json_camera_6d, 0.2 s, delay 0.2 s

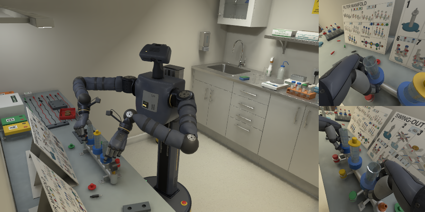R -376 173 1355, 35 91 22, -33 34 -88, 33, tips 15 14 124, 15 81 125, 6 43 72, -10 40 64, -21 39 57. L -249 241 1201, -44 82 37, 9 -37 93, 36, tips 15 -11 124, 15 -81 125, 6 -44 74, -10 -40 66, -22 -39 59. Base. Camera 793, 4 -93 -38
{"right": {"position": [-0.376, 0.173, 1.355], "rotation": [0.875, -0.235, -0.423, -0.333, 0.342, -0.879], "gripper": 0.033, "thumb": [0.015, 0.014, 0.124], "index": [0.015, 0.081, 0.125], "middle": [0.006, 0.043, 0.072], "ring": [-0.010, 0.040, 0.064], "little": [-0.021, 0.039, 0.057]}, "left": {"position": [-0.249, 0.241, 1.201], "rotation": [-0.893, -0.443, -0.086, 0.093, -0.368, 0.925], "gripper": 0.036, "thumb": [0.015, -0.011, 0.124], "index": [0.015, -0.081, 0.125], "middle": [0.006, -0.044, 0.074], "ring": [-0.010, -0.040, 0.066], "little": [-0.022, -0.039, 0.059]}, "base": [0.000, 0.000, 0.000]}

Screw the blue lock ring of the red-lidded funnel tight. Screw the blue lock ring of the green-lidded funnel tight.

{"right": {"position": [-0.376, 0.173, 1.356], "rotation": [0.869, -0.220, -0.444, -0.357, 0.341, -0.869], "gripper": 0.017, "thumb": [0.016, 0.029, 0.122], "index": [0.016, 0.066, 0.123], "middle": [0.006, 0.043, 0.067], "ring": [-0.010, 0.040, 0.059], "little": [-0.021, 0.039, 0.055]}, "left": {"position": [-0.249, 0.241, 1.201], "rotation": [-0.890, -0.452, -0.064, 0.120, -0.367, 0.923], "gripper": 0.018, "thumb": [0.016, -0.026, 0.123], "index": [0.016, -0.066, 0.123], "middle": [0.007, -0.044, 0.070], "ring": [-0.010, -0.040, 0.062], "little": [-0.020, -0.040, 0.056]}, "base": [0.000, 0.000, 0.000]}
